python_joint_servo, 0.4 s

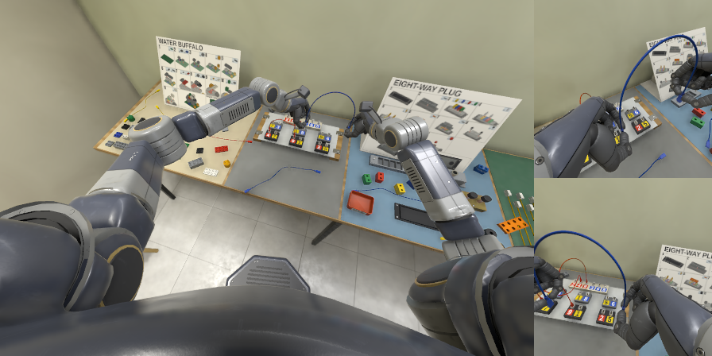R joints 60 51 -76 94 37 -55 58, 602 -233 237, 26 43 -86, 92 -38 9, 1, tips 18 34 107, 19 55 108, 6 45 63, -10 43 56, -22 42 51. L joints 9 71 -79 54 81 -42 25, 630 -92 223, -17 -46 -87, -93 37 -1, 0, tips 18 -35 106, 19 -55 108, 6 -44 64, -10 -42 57, -21 -41 51. Torso joints 649. Base. Camera 101 5 730, 49 5 -87, 9 -100 0
right.servo_j([1.056, 0.898, -1.324, 1.644, 0.638, -0.957, 1.017])
right.gripper.move(0.001)
right.move_thumb(0.018, 0.034, 0.107)
right.move_index(0.019, 0.055, 0.108)
right.move_middle(0.006, 0.045, 0.063)
right.move_ring(-0.010, 0.043, 0.056)
right.move_little(-0.022, 0.042, 0.051)
left.servo_j([0.165, 1.236, -1.381, 0.936, 1.411, -0.729, 0.438])
left.gripper.move(0.000)
left.move_thumb(0.018, -0.035, 0.106)
left.move_index(0.019, -0.055, 0.108)
left.move_middle(0.006, -0.044, 0.064)
left.move_ring(-0.010, -0.042, 0.057)
left.move_little(-0.021, -0.041, 0.051)
torso.move(0.649)
base.move(0.000, 0.000, 0.000)

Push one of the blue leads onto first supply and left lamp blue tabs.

right.servo_j([1.062, 0.858, -1.320, 1.632, 0.601, -0.929, 1.050])
right.gripper.move(0.000)
right.move_thumb(0.018, 0.041, 0.103)
right.move_index(0.020, 0.046, 0.103)
right.move_ring(-0.011, 0.043, 0.056)
right.move_little(-0.021, 0.041, 0.051)
left.servo_j([0.154, 1.246, -1.364, 0.912, 1.430, -0.740, 0.402])
left.move_thumb(0.018, -0.038, 0.104)
left.move_index(0.020, -0.050, 0.106)
left.move_little(-0.021, -0.040, 0.052)
